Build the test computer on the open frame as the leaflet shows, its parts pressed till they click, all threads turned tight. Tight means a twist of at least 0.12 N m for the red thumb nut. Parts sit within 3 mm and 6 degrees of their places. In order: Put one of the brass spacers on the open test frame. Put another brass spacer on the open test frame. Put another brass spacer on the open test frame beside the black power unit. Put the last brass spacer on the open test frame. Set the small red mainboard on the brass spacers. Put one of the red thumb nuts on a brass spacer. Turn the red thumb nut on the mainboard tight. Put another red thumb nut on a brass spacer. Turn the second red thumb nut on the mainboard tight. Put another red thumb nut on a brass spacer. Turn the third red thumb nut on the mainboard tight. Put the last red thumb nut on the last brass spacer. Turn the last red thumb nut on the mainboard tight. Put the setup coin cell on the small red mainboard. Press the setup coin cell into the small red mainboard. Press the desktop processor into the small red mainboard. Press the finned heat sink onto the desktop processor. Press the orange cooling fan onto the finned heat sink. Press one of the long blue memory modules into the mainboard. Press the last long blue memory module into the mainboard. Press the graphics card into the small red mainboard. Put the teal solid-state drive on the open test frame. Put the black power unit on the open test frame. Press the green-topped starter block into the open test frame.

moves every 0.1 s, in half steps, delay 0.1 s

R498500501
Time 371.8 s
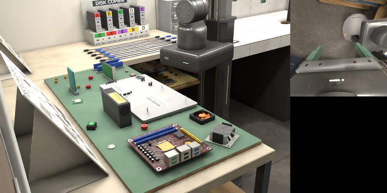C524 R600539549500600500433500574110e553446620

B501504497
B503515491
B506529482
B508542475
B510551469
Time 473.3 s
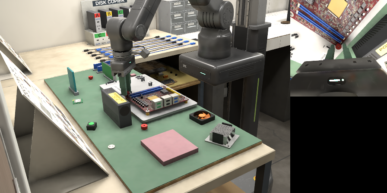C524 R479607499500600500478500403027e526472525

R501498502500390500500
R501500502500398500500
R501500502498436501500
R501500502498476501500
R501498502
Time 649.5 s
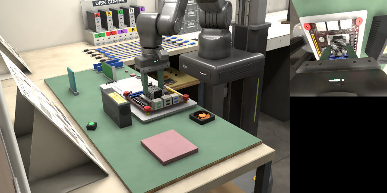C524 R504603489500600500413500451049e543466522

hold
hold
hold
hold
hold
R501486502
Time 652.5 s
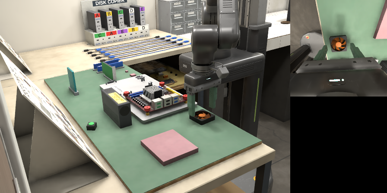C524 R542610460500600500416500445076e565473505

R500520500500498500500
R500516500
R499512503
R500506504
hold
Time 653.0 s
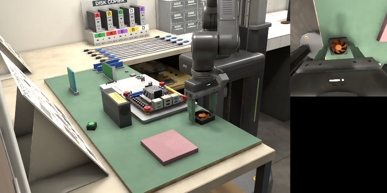C524 R542615460500600500417500445076e564476502

R501500502
R500500500498500501460
R500498500498500501460
R501498502500500500460
R501498502500500500460
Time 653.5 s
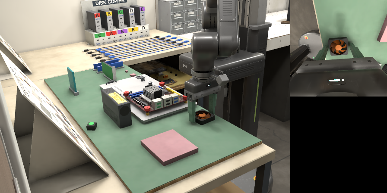C524 R542615460500600500417500445063e564476502

R499498503500500500490
R499498503500500500490
R501498502500500500490
hold
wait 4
R499488503
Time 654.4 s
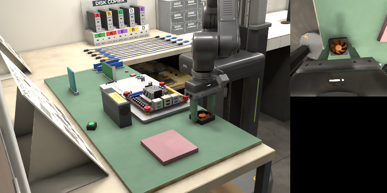C524 R542615460500600500417500445059e564476502

R498474504
R490452510
R479436519500502500500
R459432533
R441440545500502500500
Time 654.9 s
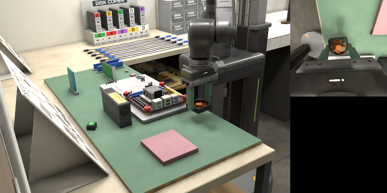C524 R539604463500600500416500445059e564470509

R428452555500504500500
R422464561500506500500
R420472562
R422476561501504502500
R426484556501504502500
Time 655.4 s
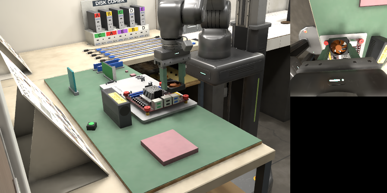C524 R518593478500600499415500448059e555462523

R437492550501504502500
R451506540
R465516527
R481520515
R494516506
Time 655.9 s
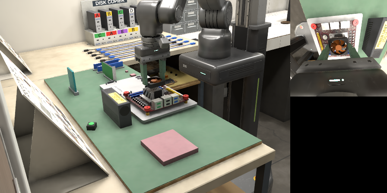C524 R504594488500600500413500450059e547462527

R501508502
hold
hold
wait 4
R500502504
R500504504
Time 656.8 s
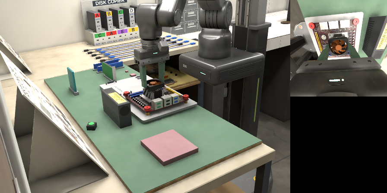C524 R504596489500600500413500450059e545463526

R501508502
R501510502
R501508502
R501504502
R501502502
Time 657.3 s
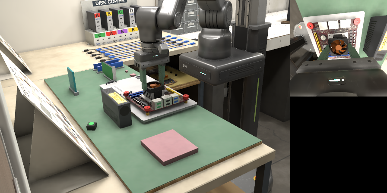C524 R504598489500600500413500450059e544464525

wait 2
R501506502
R501512502
R501518502
R501524502
R501528502
R499530503
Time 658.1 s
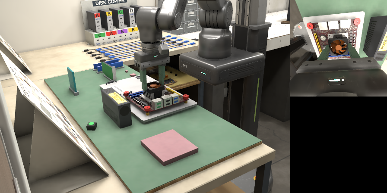C524 R504599489499600500413499450059e544464524

hold
hold
R502518503
R502506503
R502502503
R501500502500502500511
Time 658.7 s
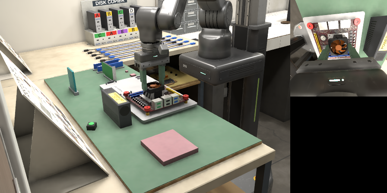C524 R504599489500600500413499450059e544464524

R501498502
hold
hold
hold
hold
hold
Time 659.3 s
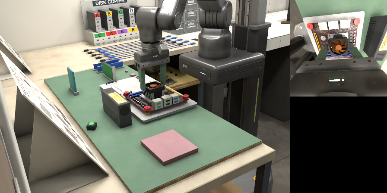C524 R504599489500600500413500451070e544464524

hold
R500488504
R499474505
R494466517500504500500
R485466534500508500500
R473474562500518500500
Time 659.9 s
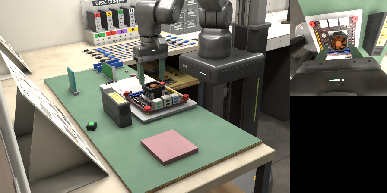C524 R503593491500600500412500453070e546462528

R462484582500526500460
R459496593500532500460
R457504594500536500460
R459506590500538500500
R461506585502538499500
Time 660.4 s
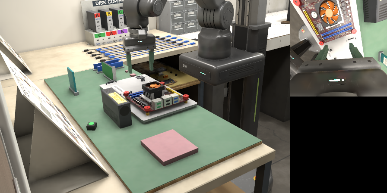C524 R492591513500600499402500479070e541458539

R463506581503538501500
R464506578501538502460
R465506575501536502478
R465506575500536500500
R467506574500538500500
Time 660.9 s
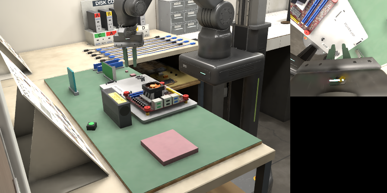C524 R482593535500600500401500514022e534458548

R467506574500538500500
R467506574503538501500
R465506575503538501500
R465506575500536500500
R464506578500536500500
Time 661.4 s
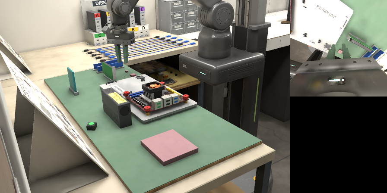C524 R472595555500600500412500548022e526460557

R463506581501538502500
R462506582501538502500
R460506587501536502500
R459510590502536499500
R460514587502532499500
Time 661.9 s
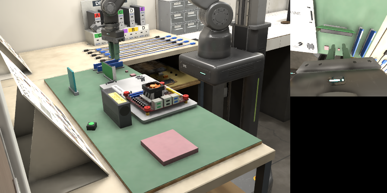C524 R461597578500600499434500576022e517463568

R463520576501526502500
R473526557501518502500
R483530539500512500500
R493526520
R499518505501502502500
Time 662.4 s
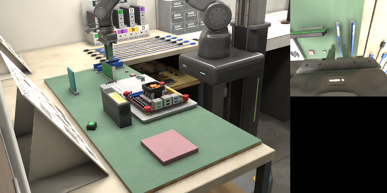C524 R454604595501600499450501587022e507470577

R502508499
hold
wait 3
R505498497
hold
hold
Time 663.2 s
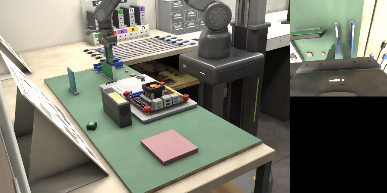C524 R454606595500600500450500587022e505472578

hold
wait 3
R502506499
R502516499
R502520499
R502518499
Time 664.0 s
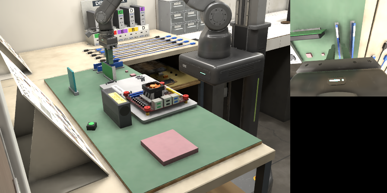C524 R453608595500600500450500587022e504473578

R502512499
R502506499
hold
hold
R504500500500500500478
hold
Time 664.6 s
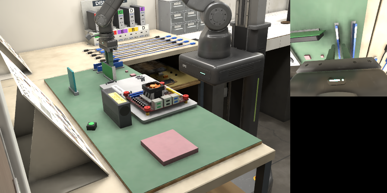C524 R453611595500600500450500587022e501475578

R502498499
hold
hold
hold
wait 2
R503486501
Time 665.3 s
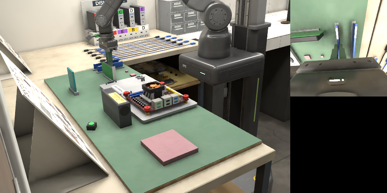C524 R453611595500600500450500587004e501475578

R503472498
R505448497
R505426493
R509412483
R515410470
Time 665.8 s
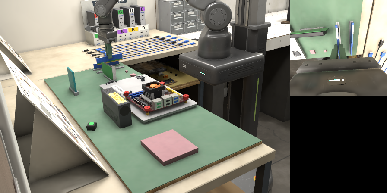C524 R454598594500600500451500587005e508469577

R524424457
R530444444
R537470428
R544490415
R547504409
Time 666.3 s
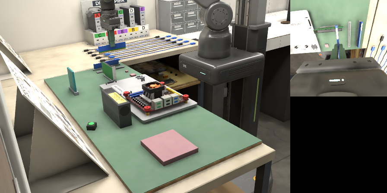C524 R461583579500600500450500587004e524458571

R546512407
R546514407
R546514407
R548514406
R548514406
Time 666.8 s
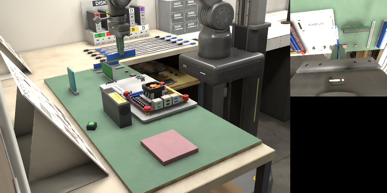C524 R473587553500600500450500587004e531456560

R546512407
R547514409
R546514407
R546514407
R544514408
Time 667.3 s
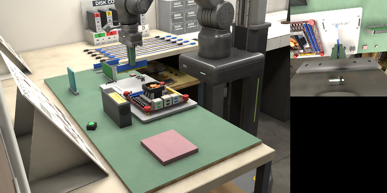C524 R486591527500600500450500587004e536457548

R543514411
R540516417
R536518426
R530522444
R521524460
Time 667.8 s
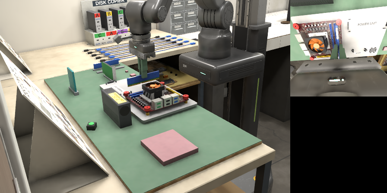C524 R496596505500600500450500587004e540460535

R510520478
R505514493
R503508501
hold
hold
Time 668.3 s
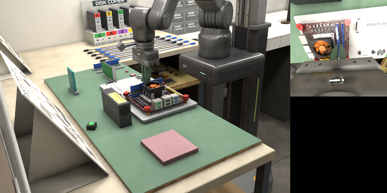C524 R499600500500600500450500587004e540463529

hold
hold
hold
R500498504
hold
R499498503
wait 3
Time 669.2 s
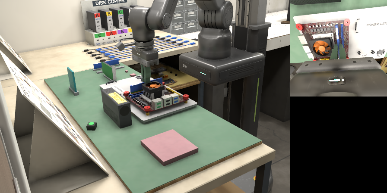C524 R498600501500600500450500587004e540463529

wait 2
R498502501
hold
R498504501
R500504500
R501508502
R501510502
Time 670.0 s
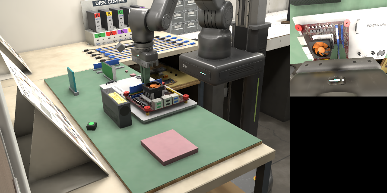C524 R498601501500600500450500587004e539464528

R501510502
R504512502
R501514502
R501514502
hold
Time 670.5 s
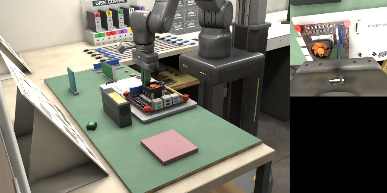C524 R498603501499600499451500587004e538465527

hold
R501518502
R501522502
R501530502
R501536502
R501540502
R501542502
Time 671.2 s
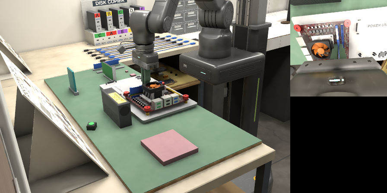C524 R498603501499600499451500587004e538465527

R496502498500500500500
hold
hold
hold
hold
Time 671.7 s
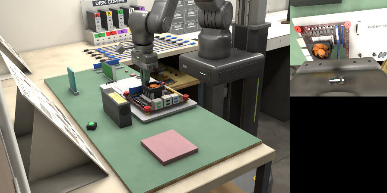C524 R497603500499600499451500587004e538465527

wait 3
R504502502501500497500
R505502504
R506502506502500496500
R505502504
hold
hold
R504498502
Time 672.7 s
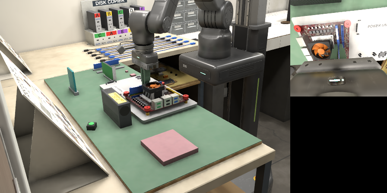C524 R498603500499600499451500587004e538465527

R505496504
R505494504503500494500
R505492504505500493500
hold
R502498503501500497500
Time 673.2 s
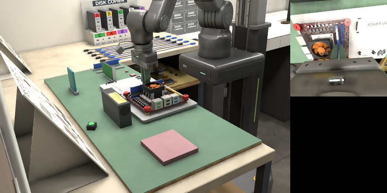C524 R498602501504600502450500587004e538465527

hold
hold
hold
R501500502
R501502502
R501506502
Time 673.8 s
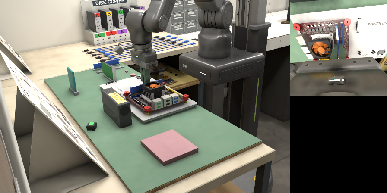C524 R498602501504600502450500587004e537465527

R504508502
R504508502
R504510502
hold
R502510503
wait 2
R504514502
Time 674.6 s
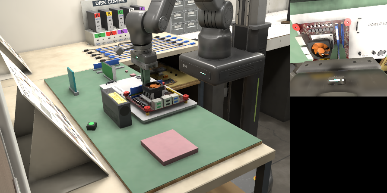C524 R498602501504600502450500587004e537465527

R504520502
R502526503
R502530503
R502532503
R504530502
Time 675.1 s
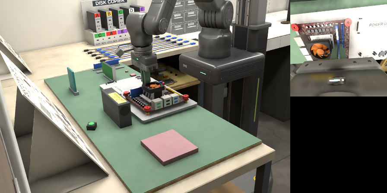C524 R498604501504600502450500587004e536466526

hold
hold
R502518503
R502506503
R502502503
R504500502502500499510
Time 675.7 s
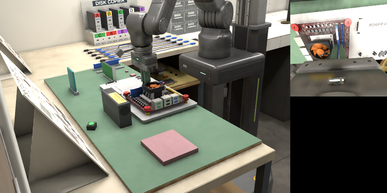C524 R498604501504600502450500587004e537466526

hold
hold
hold
hold
hold
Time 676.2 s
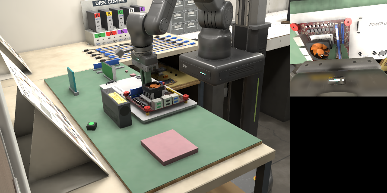C524 R499604501504600503450500587014e537466526

hold
hold
R501488502
R500476504
R495466512
R489462525
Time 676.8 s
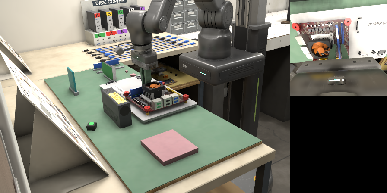C524 R499602501505600503450500587014e538465527

R478470550
R467480572500500500507
R460492587
R456498592499500503500
R455504595
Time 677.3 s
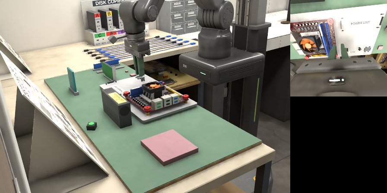C524 R491595516505600502450500587020e536460538

R457506594
R457506594
R457506594
R457506594499500503500
R456506592
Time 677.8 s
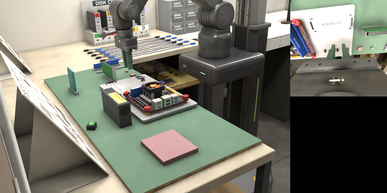C524 R479597541504600502450500587021e527461549

R456504592
R456504592501502502500
R456504592
R457506594501500502500
R457506594
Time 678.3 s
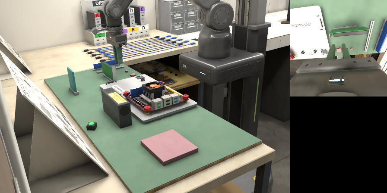C524 R467598566503600501451500587021e518463562

R458504591499500503500
R458504591
R458506591
R463510584501500502500
R467512572
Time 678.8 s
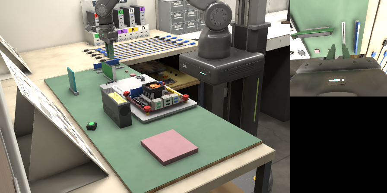C524 R455600592502600500451501587021e509468576

R475516556
R482518540501500502500
R491518521
R498514508499500503500
hold
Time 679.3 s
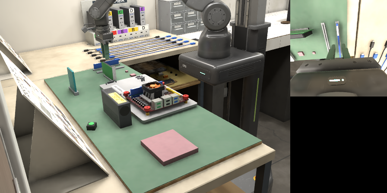C524 R448605606501600500451500587021e502474584

hold
hold
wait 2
R502500496
R504500495
hold
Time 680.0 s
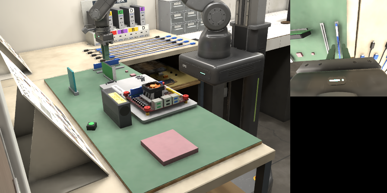C524 R448606606500600500451500587021e502475584

hold
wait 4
R500506500
R497512499
R497514499
R500510500
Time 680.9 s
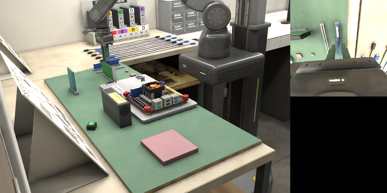C524 R447608606500600500451500587021e501476584

R502506499
R502504499
hold
R503500501
R503498501500500500479
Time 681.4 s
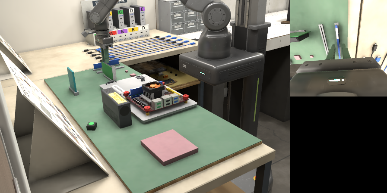C524 R447610606500600500451500587021e499477584

hold
hold
hold
hold
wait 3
R503486498
